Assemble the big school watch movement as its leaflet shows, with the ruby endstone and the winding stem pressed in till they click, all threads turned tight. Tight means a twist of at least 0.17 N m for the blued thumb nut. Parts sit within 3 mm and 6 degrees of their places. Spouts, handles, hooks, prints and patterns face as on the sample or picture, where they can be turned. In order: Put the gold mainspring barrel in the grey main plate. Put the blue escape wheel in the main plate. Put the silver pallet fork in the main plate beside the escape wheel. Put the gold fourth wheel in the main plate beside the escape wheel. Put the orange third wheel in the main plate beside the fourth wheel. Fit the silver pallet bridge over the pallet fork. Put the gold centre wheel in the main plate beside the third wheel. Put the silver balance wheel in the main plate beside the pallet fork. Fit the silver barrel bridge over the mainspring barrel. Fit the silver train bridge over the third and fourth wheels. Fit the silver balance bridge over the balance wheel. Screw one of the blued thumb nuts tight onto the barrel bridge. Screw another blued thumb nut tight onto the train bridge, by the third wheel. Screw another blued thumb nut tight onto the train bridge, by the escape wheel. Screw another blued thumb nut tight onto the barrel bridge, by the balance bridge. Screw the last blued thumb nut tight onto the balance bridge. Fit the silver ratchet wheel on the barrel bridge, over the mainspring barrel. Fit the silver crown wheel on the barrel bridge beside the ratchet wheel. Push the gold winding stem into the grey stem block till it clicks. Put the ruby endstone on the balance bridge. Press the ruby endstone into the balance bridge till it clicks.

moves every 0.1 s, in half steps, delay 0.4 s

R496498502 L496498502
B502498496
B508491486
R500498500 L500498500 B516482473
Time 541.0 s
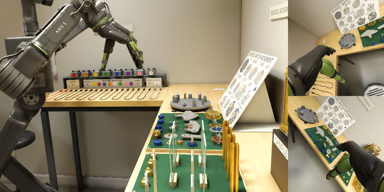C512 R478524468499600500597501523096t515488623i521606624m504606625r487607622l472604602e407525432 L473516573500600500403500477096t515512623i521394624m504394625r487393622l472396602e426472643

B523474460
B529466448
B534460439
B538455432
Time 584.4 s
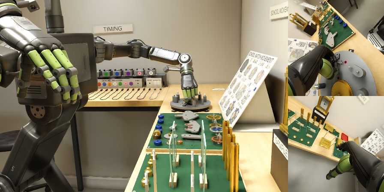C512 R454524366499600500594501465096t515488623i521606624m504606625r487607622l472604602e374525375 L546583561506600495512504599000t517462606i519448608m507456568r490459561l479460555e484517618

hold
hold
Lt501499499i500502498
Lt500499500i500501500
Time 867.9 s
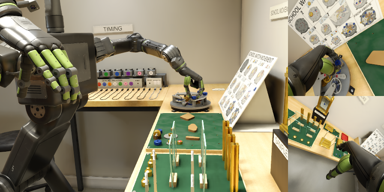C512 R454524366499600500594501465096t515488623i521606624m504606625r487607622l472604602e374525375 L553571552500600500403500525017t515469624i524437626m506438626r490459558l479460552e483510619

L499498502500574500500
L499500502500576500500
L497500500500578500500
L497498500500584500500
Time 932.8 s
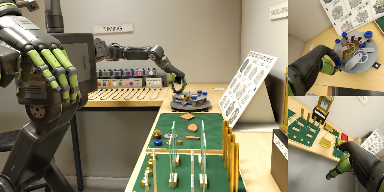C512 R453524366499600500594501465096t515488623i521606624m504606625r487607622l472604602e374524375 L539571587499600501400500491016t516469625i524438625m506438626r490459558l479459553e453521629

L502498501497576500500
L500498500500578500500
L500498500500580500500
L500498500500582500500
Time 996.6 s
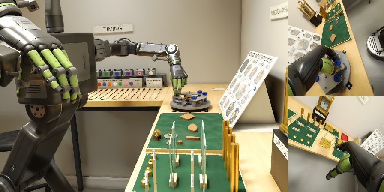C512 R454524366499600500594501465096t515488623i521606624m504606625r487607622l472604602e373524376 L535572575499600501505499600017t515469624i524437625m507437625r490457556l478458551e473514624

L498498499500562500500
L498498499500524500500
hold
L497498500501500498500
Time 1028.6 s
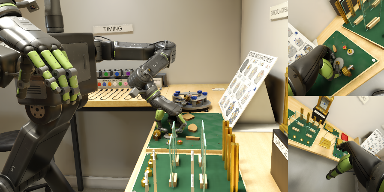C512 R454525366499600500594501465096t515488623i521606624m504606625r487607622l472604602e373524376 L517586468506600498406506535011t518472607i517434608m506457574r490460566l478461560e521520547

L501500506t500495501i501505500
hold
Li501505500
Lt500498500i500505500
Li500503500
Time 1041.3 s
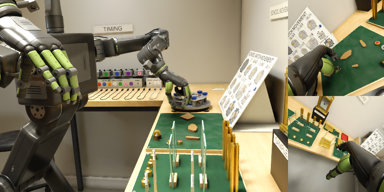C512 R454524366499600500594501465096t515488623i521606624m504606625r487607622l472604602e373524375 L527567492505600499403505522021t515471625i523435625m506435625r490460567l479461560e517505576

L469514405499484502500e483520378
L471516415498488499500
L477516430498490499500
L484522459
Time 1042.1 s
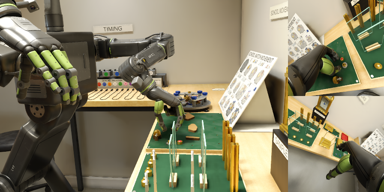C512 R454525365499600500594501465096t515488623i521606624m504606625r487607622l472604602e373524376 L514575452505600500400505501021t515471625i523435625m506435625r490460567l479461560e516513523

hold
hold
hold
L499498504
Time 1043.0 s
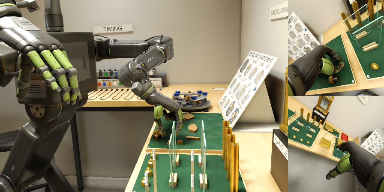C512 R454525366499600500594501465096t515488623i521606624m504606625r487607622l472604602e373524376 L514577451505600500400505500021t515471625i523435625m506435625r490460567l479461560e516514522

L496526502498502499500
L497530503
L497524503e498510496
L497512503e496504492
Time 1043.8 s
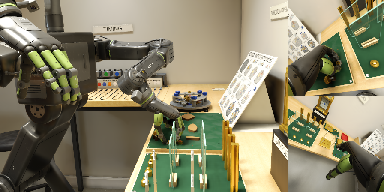C512 R454525366499600500594501465096t515488623i521606624m504606625r487607622l472604602e373524376 L513583452506600499400506501021t515471625i523435625m506435625r490460567l479461560e516517521

hold
Lt500494500i500504500m500505500
Lt500495500i500504500m500505500
Lt500499500i500504501m500500499
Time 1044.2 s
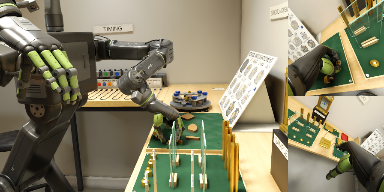C512 R454525366499600500594501465096t515488623i521606624m504606625r487607622l472604602e373524376 L513583452506600499400506501019t515470625i523436625m506436625r490460567l479461560e516517521

Li500504500m500500499
Lt500495498i500501499m500503499r500500499
Lt501490497i499502498m500505499r500500497l500500498
Lt501492498i500501499m500503499
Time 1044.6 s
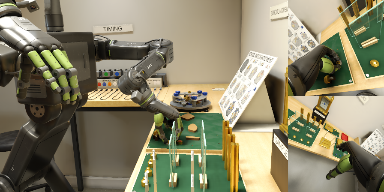C512 R454524366499600500594501465096t515488623i521606624m504606625r487607622l472604602e373524376 L513583452506600499400506501010t515466625i524441626m506440626r490460567l479461560e516517522

Lt501495499i499503499m500502499r500500497l501500497
Lt501495499i499504499r500500497
L500492503t501494498m500503499r500500497l501500497
L500486503r500500497
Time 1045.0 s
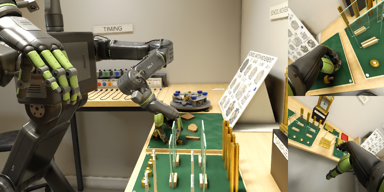C512 R454525366499600500594501465096t515488623i521606624m504606625r487607622l472604602e373524376 L513583452506600499400506501007t515463624i524440625m506442625r490460565l479461559e516517522

L499482502l500500498
L499482502r500499498l500499498
L499482502
L499482504
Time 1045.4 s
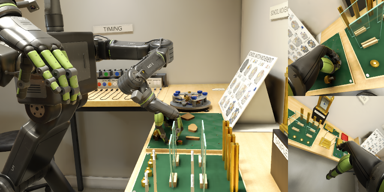C512 R454524366499600500594501465096t515488623i521606624m504606625r487607622l472604602e373524376 L514582452506600499400506501007t515463624i524440625m506442625r490460561l479461555e516516522

Li499505498r499499499l500499499
hold
L499498502
hold
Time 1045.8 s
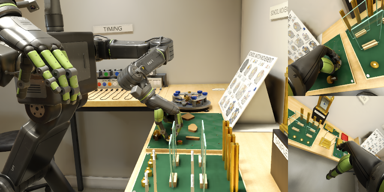C512 R454525366499600500594501465096t515488623i521606624m504606625r487607622l472604602e373524376 L514579452506600499400506501007t515463624i524440625m506442625r490459559l479460553e516515522

hold
hold
L501486511
L505474525500502500500
L514472555500506500500e517474552
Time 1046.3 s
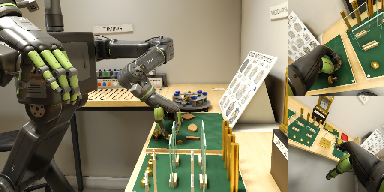C512 R454525366499600500594501465096t515488623i521606624m504606625r487607622l472604602e373524376 L514578452506600499400506501007t515464624i523441625m506442625r490459558l478459553e516515522

L522474584500508500500e523472586
L526474598500508500500e521476602
L526474601502508501500e512478605
L527474600502508501500t501493498m500503499r500499499e505478612
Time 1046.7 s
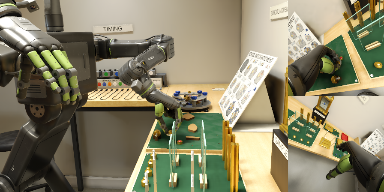C512 R454525365499600500594501465096t515488623i521606624m504606625r487607622l472604602e373524376 L515575455506600499400506502007t515464624i523441625m506442625r490459558l478459553e517513525

L526476601500508500500i500504499l500500499e495484620
L527474600500508500500e484484621
L528476602500508500500e472484624
L526480604500510500500
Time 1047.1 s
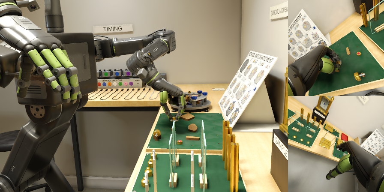C512 R454524366499600500594501465096t515488623i521606624m504606625r487607622l472604602e373524376 L522570479505600499401506509007t515464624i523441625m506443625r490458558l478459553e521506553

L528480602500510500500
L528482602502508501500
L528484602502508501500t502492498m499504498r500499499
L528486602500508500500i498505498
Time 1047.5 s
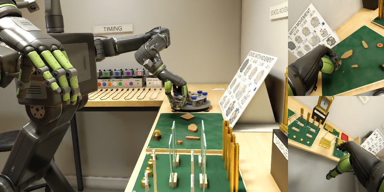C512 R454525366499600500594501465096t515488623i521606624m504606625r487607622l472604602e373524376 L527565498506600499401506515007t515463624i524441625m507443625r490458557l478459552e517504573

L528488602498508499500l500499499
L528492602500508500500t501492498m500503499r500500499
L529494604500510500500t501491497
L529496604500510500500
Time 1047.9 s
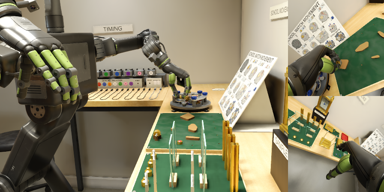C512 R454524366499600500594501465096t515488623i521606624m504606625r487607622l472604602e373524376 L534561523505600499403505522006t516463624i524441625m506443624r490457557l478459552e499507606

L528496602501508498500
L528498602501508498500i499506498
L529502604500510500500
L529502604500510500500e445522517
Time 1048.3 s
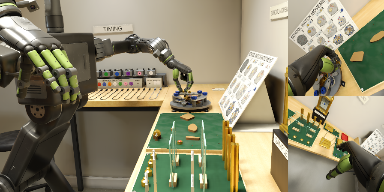C512 R454524366499600500594501465096t515488623i521606624m504606625r487607622l472604602e373524376 L541560545505600499404505529006t516463624i523441625m506444624r490457556l478458551e479513621

L529502601501510498500e458522510
L529502601501510498500
L529504598501508498500
L522516584503508500500
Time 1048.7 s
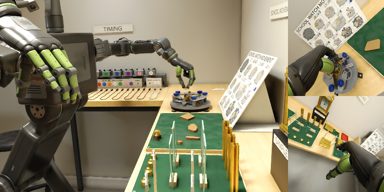C512 R453524366499600500594501465096t515488623i521606624m504606625r487607622l472604602e373524376 L546561564505600498406505534006t516463624i523441625m506444624r490457556l478458551e467515626

L518524564
L509528536500504500500
L504526511500502500500t500493498m500502499
L500516500t499494498i499505498
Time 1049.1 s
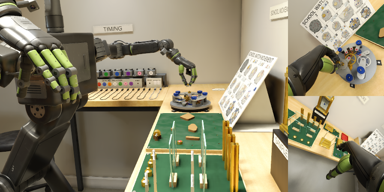C512 R454524366499600500594501465096t515488623i521606624m504606625r487607622l472604602e373524376 L552562586505600498409505540006t516463624i523441625m506444624r490457556l478458551e459519628

Li500505499
L500498500r500500501l501501501
Lt501494498i499504499
hold
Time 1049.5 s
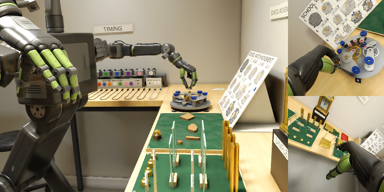C512 R454524366499600500594501465096t515488623i521606624m504606625r487607622l472604602e373524376 L554568593504600499410504543006t515463624i523441625m506443625r490457556l478458551e459518628

L501500498
L503504497
L501506498
L500506500
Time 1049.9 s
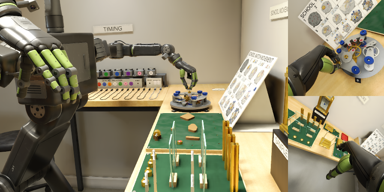C512 R454524366499600500594501465096t515488623i521606624m504606625r487607622l472604602e373524376 L554568593504600499410505543006t515464624i524441625m506443625r490457557l478459552e459518628

L500504500
L498504499
hold
hold
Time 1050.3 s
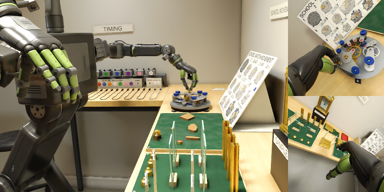C512 R454524366499600500594501465096t515488623i521606624m504606625r487607622l472604602e373524376 L554569593504600499410505543006t515464624i523441625m506443624r490457557l478459552e459518628

hold
hold
hold
L501500498
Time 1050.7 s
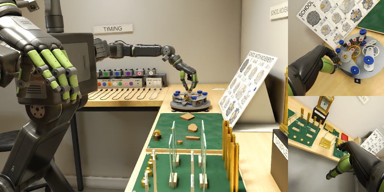C512 R453524366499600500594501465096t515488623i521606624m504606625r487607622l472604602e373524376 L554570592504600499410505543006t515464624i523441625m506443624r490457557l478459552e459518628

hold
hold
hold
L498502499
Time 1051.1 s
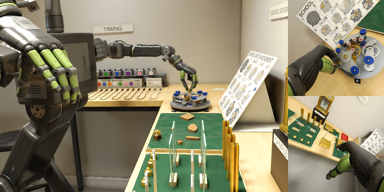C512 R454524366499600500594501465096t515488623i521606624m504606625r487607622l472604602e373524376 L554570592504600499410505543006t515464624i523441625m506443624r490457557l478459552e459518628

L498506499
L500506500
hold
hold
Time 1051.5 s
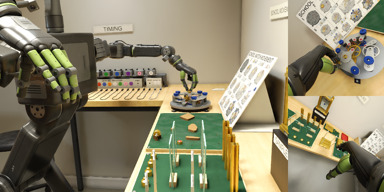C512 R453524366499600500594501465096t515488623i521606624m504606625r487607622l472604602e373524376 L554570592504600499410505543006t515464624i523441625m506443624r490457557l478459552e459518628

Lt501495499i500503499m500501499
Lt500498500i500501500m500501500
Lt500501500i500499500m500499500
Lt500503500i500497500m500497500
Lt500503500i500496500m500496500
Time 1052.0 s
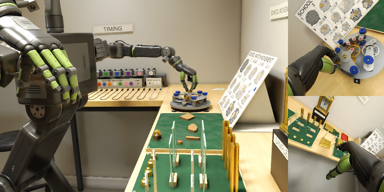C512 R453524366499600500594501465096t515488623i521606624m504606625r487607622l472604602e373524376 L554571592504600499410505543006t515464624i523441625m506443624r490457557l478459552e459518628

hold
Lt500502500i500499500m500498500r500500502l500500502
Lm500498501r500500504l500501504
L500496500r500502506l500501503
L500486500r500501504l501502503
L500474500l501501504
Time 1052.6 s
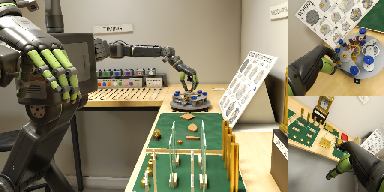C512 R454524366499600500594501465096t515488623i521606624m504606625r487607622l472604602e373524376 L554571592504600499410505543014t514467625i524437625m506439624r490457557l478459552e459518628

L498470499r500500502
L498472499
L500482500r500500502l500500501
Lr500501501
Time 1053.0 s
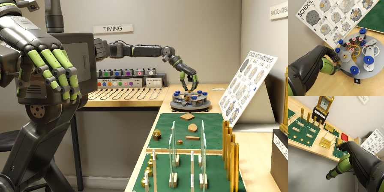C512 R454524366499600500594501465096t515488623i521606624m504606625r487607622l472604602e373524376 L554570592504600499410505543016t514468624i524437625m506438625r490459563l478460556e459518628

Lr500501501
Lr500501501
Li500499500
Lt500505501i500493502m500503497
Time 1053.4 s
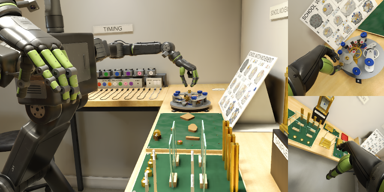C512 R453524366499600500594501465096t515488623i521606624m504606625r487607622l472604602e373524376 L554565592504600499410505543016t515468624i524438625m506438625r490459565l479461559e459518628

Lt500518502i498479503m499514485
Lt500532501i496467501m499518468
Lt501537498i493466497m501513459
Lt501527496i494478495
Li496490497m501501485
Li498497499m500501494
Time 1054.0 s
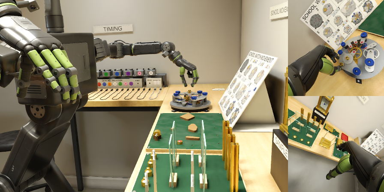C512 R454524366499600500594501465096t515488623i521606624m504606625r487607622l472604602e373524376 L554565592504600499410505543023t514474626i523429627m505443620r490460566l479461559e459518628

Lm500500495
hold
hold
hold
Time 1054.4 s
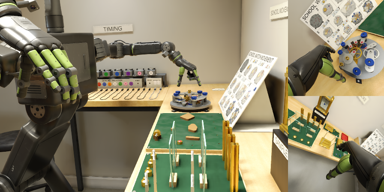C512 R454524366499600500594501465096t515488623i521606624m504606625r487607622l472604602e373524376 L554565592504600499410505543070t515511623i516395624m506457579r490460566l479461559e459518628

L492498478503498500500t500482502i500511502e501508498
L485496455504498498500
L483496445504498498500t500484501i500513501
L479498440506496499500t500488500i500510500
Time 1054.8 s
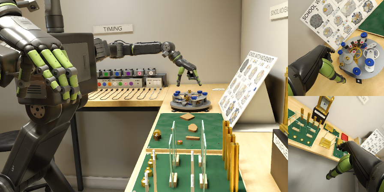C512 R454524366499600500594501465096t515488623i521606624m504606625r487607622l472604602e373524376 L554565592504600499410505543071t515512623i515395624m506456575r490460566l479461559e459518628

L475496423507496501500t500488500i500510500
L469496408508494499500t500487500i500510500
L467496398510494498500t500489500i500510500
L465496397510494498500i500510500
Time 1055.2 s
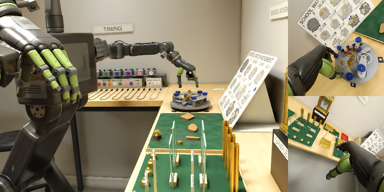C512 R453524366499600500594501465096t515488623i521606624m504606625r487607622l472604602e373524376 L551565581506600503409504541044t515492625i515410626m506456575r490460566l479461559e460518628

L465498397508494499500t500499500
L464500399508494499500t500498500i500506500
L464500399511494499500t500498499i500505499m500500499e598468443
L465500400511492499500t500492498i500509498m500500497r500500498l500500498
